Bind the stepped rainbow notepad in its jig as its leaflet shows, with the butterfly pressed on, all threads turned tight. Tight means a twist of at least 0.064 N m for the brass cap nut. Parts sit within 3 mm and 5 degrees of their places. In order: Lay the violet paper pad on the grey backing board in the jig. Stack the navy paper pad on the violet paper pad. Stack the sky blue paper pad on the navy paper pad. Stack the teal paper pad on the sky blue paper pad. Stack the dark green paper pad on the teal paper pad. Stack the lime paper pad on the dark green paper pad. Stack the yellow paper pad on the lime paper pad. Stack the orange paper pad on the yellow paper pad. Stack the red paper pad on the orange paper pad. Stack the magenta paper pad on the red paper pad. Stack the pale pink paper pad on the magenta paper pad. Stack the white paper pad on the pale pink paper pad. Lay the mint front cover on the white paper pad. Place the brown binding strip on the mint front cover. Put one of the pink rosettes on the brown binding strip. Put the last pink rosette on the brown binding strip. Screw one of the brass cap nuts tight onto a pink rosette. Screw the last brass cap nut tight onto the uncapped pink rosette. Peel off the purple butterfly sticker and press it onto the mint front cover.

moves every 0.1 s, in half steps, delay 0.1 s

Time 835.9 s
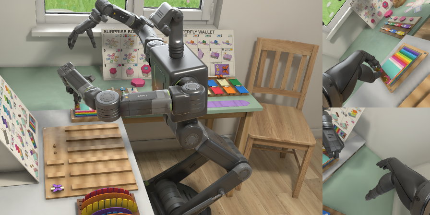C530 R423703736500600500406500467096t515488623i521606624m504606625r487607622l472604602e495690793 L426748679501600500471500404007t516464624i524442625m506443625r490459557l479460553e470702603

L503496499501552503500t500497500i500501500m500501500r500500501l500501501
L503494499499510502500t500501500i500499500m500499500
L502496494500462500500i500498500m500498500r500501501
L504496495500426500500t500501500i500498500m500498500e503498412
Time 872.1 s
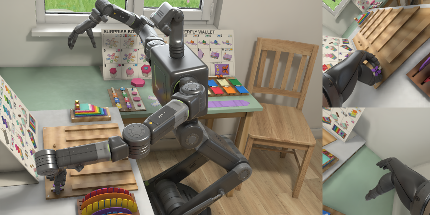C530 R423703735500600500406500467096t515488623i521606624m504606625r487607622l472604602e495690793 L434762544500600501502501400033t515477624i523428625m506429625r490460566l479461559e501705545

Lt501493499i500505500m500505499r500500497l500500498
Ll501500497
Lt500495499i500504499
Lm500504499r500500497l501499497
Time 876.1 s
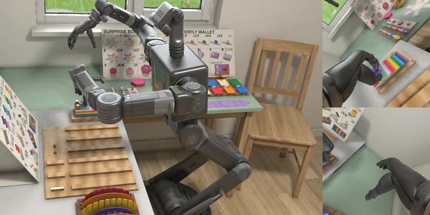C530 R423703735500600500406500467096t515488623i521606624m504606625r487607622l472604602e495690793 L437748676500600501502501400026t516473624i524432626m507432625r490457556l478458552e473699585

hold
L503506499501502503500
L503514499t500495499l500500499
L503512499500502500500t500498500i500501500m500501500l500500499
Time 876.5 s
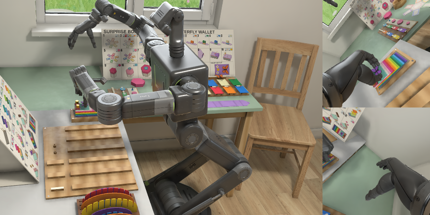C530 R423703736500600500406500467096t515488623i521606624m504606625r487607622l472604602e495690793 L437750677499600501501501400026t516474624i524432626m507432625r490457556l478458551e474701584

Lt500501500i500499500m500499500l500500501
Lt500501500i500498500m500498500l500500501
Lt500502500i500498500m500498500
Lt500502500i500497500m500497500
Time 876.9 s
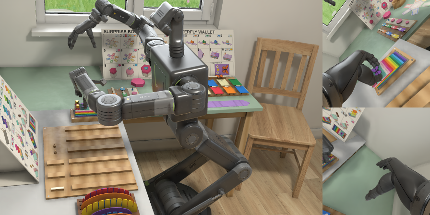C530 R423703736500600500406500467096t515488623i521606624m504606625r487607622l472604602e495690793 L437751677500600501500501400030t516475624i524430626m507430626r490457556l477458552e474701585

Li500498500m500498500
Lr500501504l500500501
Lt500501500l501503503
Lr500503505l501501503
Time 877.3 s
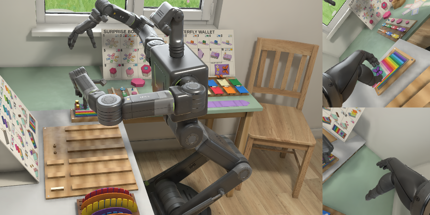C530 R423703736500600500406500467096t515488623i521606624m504606625r487607622l472604602e495690793 L437751677500600501500501400033t515477624i524429626m507428626r490458559l478459553e474701585

Lr500501505l501502505
Lr500501505
Lr500499503l501501504
Lr500500502
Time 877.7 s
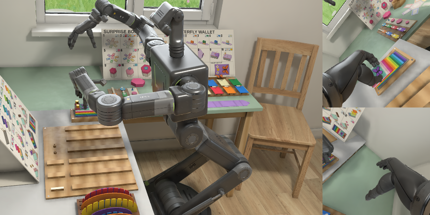C530 R423703736500600500406500467096t515488623i521606624m504606625r487607622l472604602e495690793 L437751677500600501500501400034t515477624i524429626m507428626r490459565l479461559e474701585

hold
L501496498
L501490498
L501488498t500495500i500507500m500506500
L499492497t500489500i500512500m500512500
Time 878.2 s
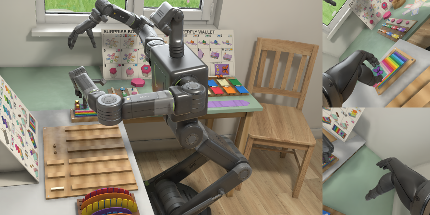C530 R423703736500600500406500467096t515488623i521606624m504606625r487607622l472604602e495690793 L437749676500600501500501400032t515476624i524430626m507429626r490460566l479461559e473700585

L495496496t500488500i500513500m500513500
L493498495t500490500i500507499m500506499
L495500496t500496500i500504499m500505499
Lt500499499i500503499
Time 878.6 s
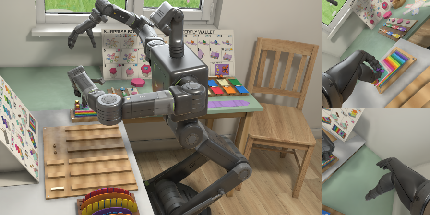C530 R423703736500600500406500467096t515488623i521606624m504606625r487607622l472604602e495690793 L435749676500600501500501400007t516464624i524442625m507442625r490460566l479461559e473701585

Lt501490496i499507498m499508497r500500499l500500499
Lt500497499i500501500m500501500r500500501l500500501
Lt501489497i499503499m499504498r500500498l500500499
Lt501484494i499506498m500506497r500500497l501500497
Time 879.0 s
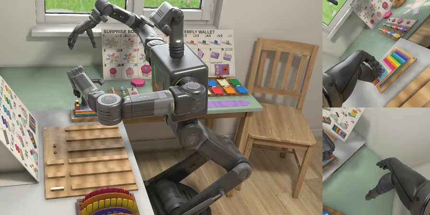C530 R423703736500600500406500467096t515488623i521606624m504606625r487607622l472604602e495690793 L435750676500600501500501400000t516457622i523446624m506446623r490460565l479461559e473701585

Lt499505502i500498501m500498501r500500501l500500501
Lr500500502l500500502
L503504499l500500502
L503512499m500498501
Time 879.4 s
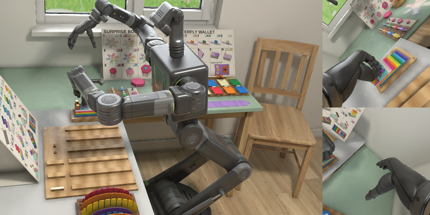C530 R423703736500600500406500467096t515488623i521606624m504606625r487607622l472604602e495690793 L435750676500600501500501400004t515462624i523444625m506444625r490460566l479461560e473701585

L503514499
L503512499
hold
Li501499500
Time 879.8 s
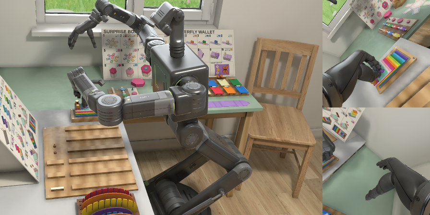C530 R423703736500600500406500467096t515488623i521606624m504606625r487607622l472604602e495690793 L435750676500600501501501400004t515463624i524444625m506444625r490460566l479461560e473702585

L501510498
hold
Li500498501
Lt500501501i500498501
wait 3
L501488498t500502500
L503472499
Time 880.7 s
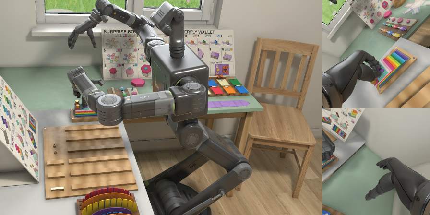C530 R423703736500600500406500467096t515488623i521606624m504606625r487607622l472604602e495690793 L435750676500600501500501400005t515463625i524443626m506443625r490460566l479461560e473701585

L504444495502494501500
L504426489500486500500t500502500i500498500m500497500
L504430482500478500500t500507500i500493500m500492500e506448477
L503448478500470500500t500512500i500488500m500487500
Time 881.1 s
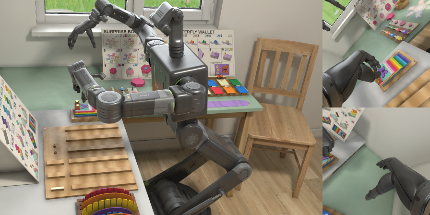C530 R423703736500600500406500467096t515488623i521606624m504606625r487607622l472604602e495690793 L435739675500600501507501400009t515465625i524441626m506442625r490460566l479461560e474693582

L504462476500466500500t500517500i500484500m500483500
L502464475500464500500t500518500i500482500m500482500
L502464475500464500500t500516500i500485500m500485500
L502464475502464501500
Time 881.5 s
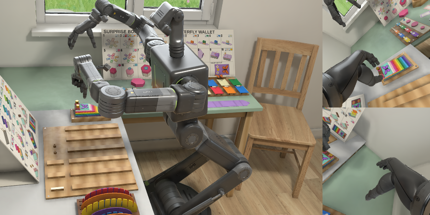C530 R423703736500600500406500467096t515488623i521606624m504606625r487607622l472604602e495690793 L435730669499600501535501406052t515486625i524420626m506420625r490460566l479461560e477685575

L504468476500466500500
L503470478500470500500e513458486
L503476484500478500500
L502482488500484500500
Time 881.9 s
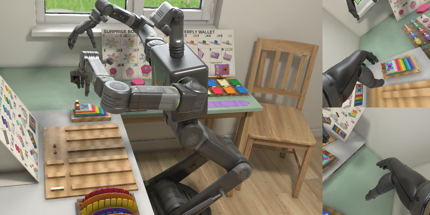C530 R423703736500600500406500467096t515488623i521606624m504606625r487607622l472604602e495690793 L436724665499600501553502415060t515491625i524416626m506416625r490460566l479461560e480677571

hold
hold
hold
hold
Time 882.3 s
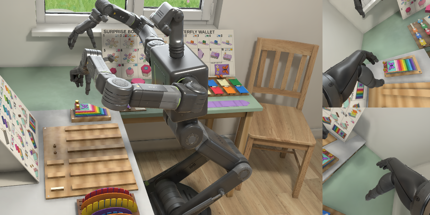C530 R423703736500600500406500467096t515488623i521606624m504606625r487607622l472604602e495690793 L436723664499600501557501418060t515491625i524416626m506416625r490460566l479461560e480676571

hold
hold
hold
hold
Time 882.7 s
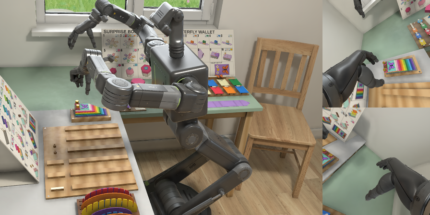C530 R423703736500600500406500467096t515488623i521606624m504606625r487607622l472604602e495690793 L436723664499600501557501418060t515491625i524416626m506416625r490460566l479461560e480676571

hold
hold
hold
hold
